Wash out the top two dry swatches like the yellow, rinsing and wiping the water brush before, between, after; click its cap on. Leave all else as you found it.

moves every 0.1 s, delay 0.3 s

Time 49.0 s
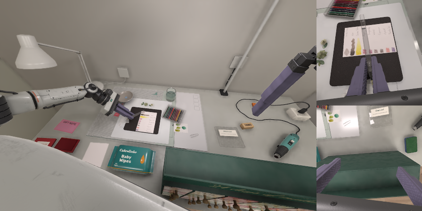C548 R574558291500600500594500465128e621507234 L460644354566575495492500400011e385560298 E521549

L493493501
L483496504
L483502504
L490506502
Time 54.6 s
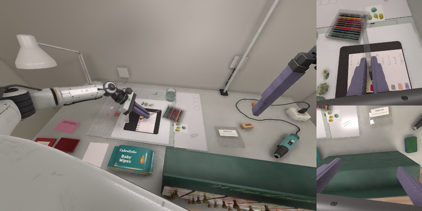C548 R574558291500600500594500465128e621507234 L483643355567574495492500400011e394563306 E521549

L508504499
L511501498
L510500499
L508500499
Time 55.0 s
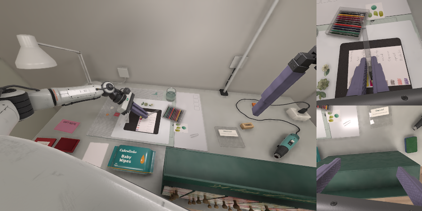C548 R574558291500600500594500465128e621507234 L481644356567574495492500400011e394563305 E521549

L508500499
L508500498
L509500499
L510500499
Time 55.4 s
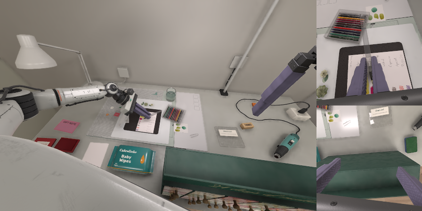C548 R574558291500600500594500465128e621507234 L486644355567574495492500400011e396564306 E521549

L510500499
L510499498
L507496499
L504493499
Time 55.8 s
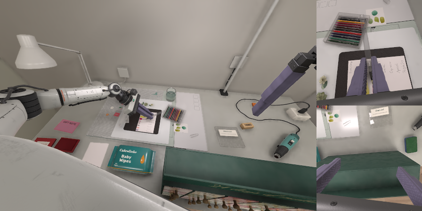C548 R574558291500600500594500465128e621507234 L490644355567574495492500400011e397565308 E521549

hold
L500498500
hold
hold
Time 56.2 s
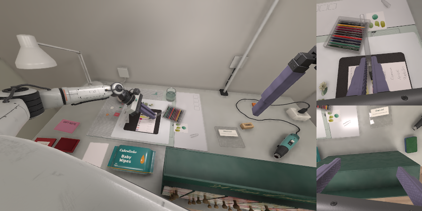C548 R574558291500600500594500465128e621507234 L493643354567574495492500400011e398564308 E521549

L494499501
L486498503
L478499505
L474501507
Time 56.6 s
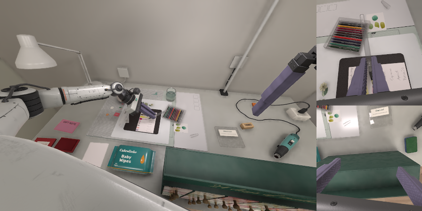C548 R574558291500600500594500465128e621507234 L493642354567574495492500400011e398564308 E521549

L479503505
L488503502
L496505500
L502506500
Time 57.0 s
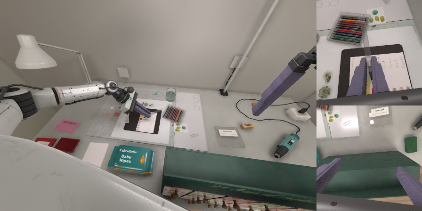C548 R574558291500600500594500465128e621507234 L484642356567574495492500400011e395563306 E521549

L507504499
L510502499
L511500498
L509500498
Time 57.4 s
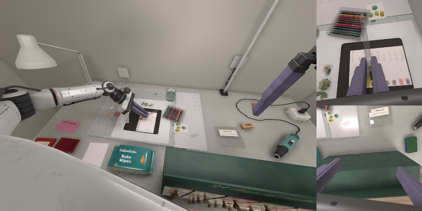C548 R574558291500600500594500465128e621507234 L482644357567574495492500400011e394564306 E521549

L508500499
L509500498
L511500497
L512499497
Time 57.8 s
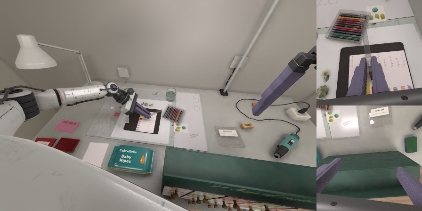C548 R574558291500600500594500465128e621507234 L486644356567574495492500400011e396565307 E521549

L511499498
L510499499
L508496499
L503493499
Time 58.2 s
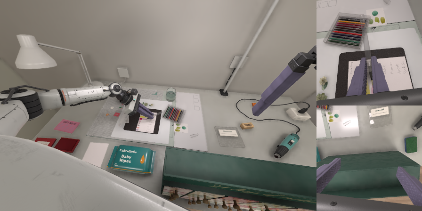C548 R574558291500600500594500465128e621507234 L491644355567574495492500400011e398565308 E521549

L493494500
L484497500
L476500500
L473501500
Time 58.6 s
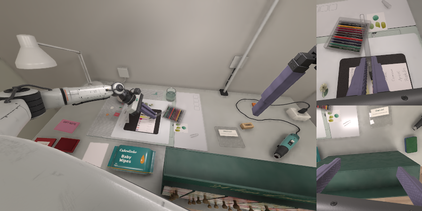C548 R574558291500600500594500465128e621507234 L494642355567574495492500400011e399565309 E521549

L478502501
L487503501
L496505501
L502506500
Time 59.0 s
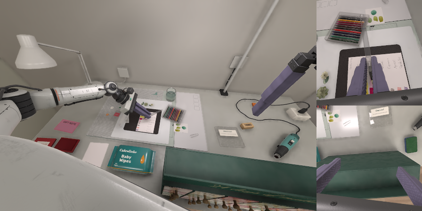C548 R574558291500600500594500465128e621507234 L484642355567574495492501400011e394563305 E521549

L508504499e505498505
L511501499e505498505
L510499499
L508500499
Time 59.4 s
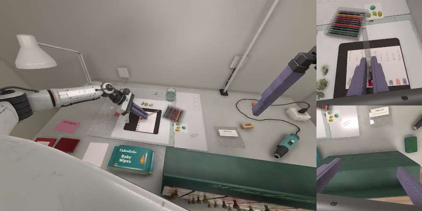C548 R574558291500600500594500465128e621507234 L481644355567574495492500400011e393564304 E521549

L509500499
L510500499
L511500499
L511500499
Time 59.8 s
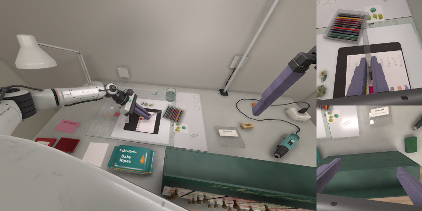C548 R574558291500600500594500465128e621507234 L485644354567574495492500400011e395563306 E521549

L511500499
L511499499
L508496500
L504493500
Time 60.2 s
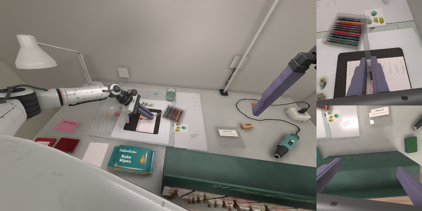C548 R574558291500600500594500465128e621507234 L490644354567574495492500400011e397564308 E521549

L501495500
hold
L500500500
hold
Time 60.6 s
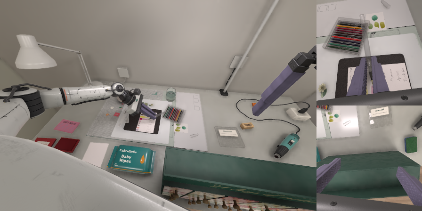C548 R574558291500600500594500465128e621507234 L494642354567574495492500400011e399564309 E521549

L499500500
L492499502
L484498503
L477499505
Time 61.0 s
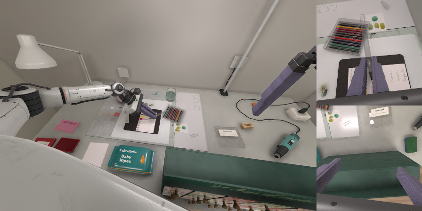C548 R574558291500600500594500465128e621507234 L494642354567574495492500400011e399564309 E521549

L473501506
L478502504
L487503501
L496505501
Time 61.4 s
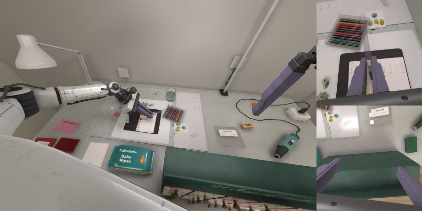C548 R574558291500600500594500465128e621507234 L488642355567574495492500400011e396563307 E521549

L502506500
L508504499
L511502498
L510500498
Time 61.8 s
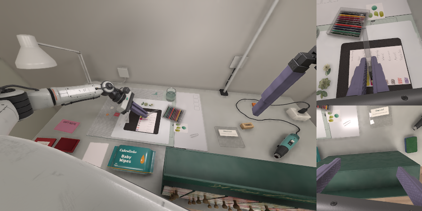C548 R574558291500600500594500465128e621507234 L481643356567574495492500400011e394563305 E521549

L508499499
L508499499
L508500498
L509500498
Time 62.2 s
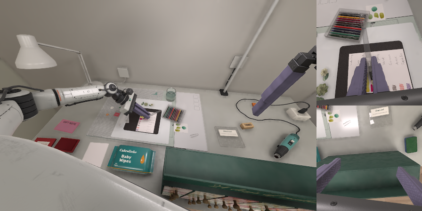C548 R574558291500600500594500465128e621507234 L485644356567574495492500400011e395564306 E521549

L509500499
L510500499
L509499499
L506496499
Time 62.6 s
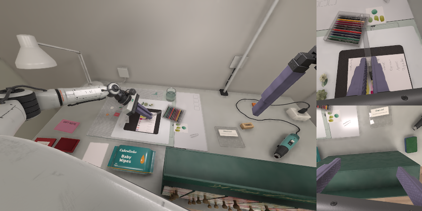C548 R574558291500600500594500465128e621507234 L488644355567574495492500400011e397564307 E521549

L503493499
L496494500
L489497501
L480499502
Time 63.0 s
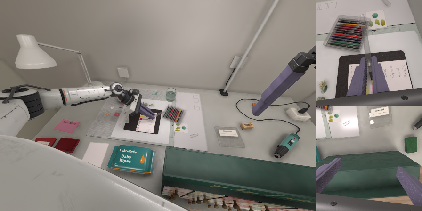C548 R574558291500600500594500465128e621507234 L492643355567574495492500400011e398565308 E521549

L474501502
L477502502
L487503502
L496505501
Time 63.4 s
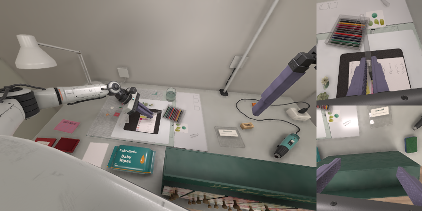C548 R574558291500600500594500465128e621507234 L488642355567574495492500400011e396563307 E521549

L502506500
L508504499
L511501498
L511500498
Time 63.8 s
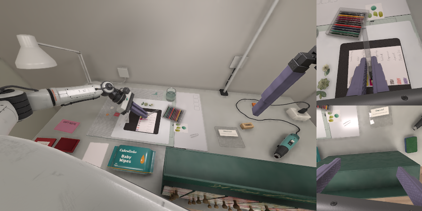C548 R574558291500600500594500465128e621507234 L481643356567574495492500400011e393563305 E521549

L509500499
L509500499
L511500499
L512500498e506498505
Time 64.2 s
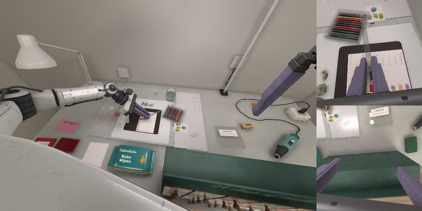C548 R574558291500600500594500465128e621507234 L485644355567574495492500400011e395564306 E521549

L512500498
L512500499
L512500499
L508496500
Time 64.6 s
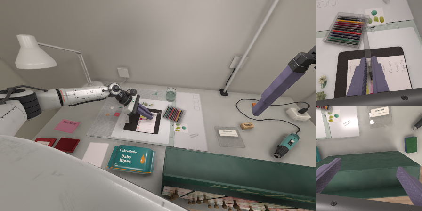C548 R574558291500600500594500465128e621507234 L490644354567574495492500400011e397564307 E521549

L505492499
L504488499
L506485502500499500500
L512480512500497498500
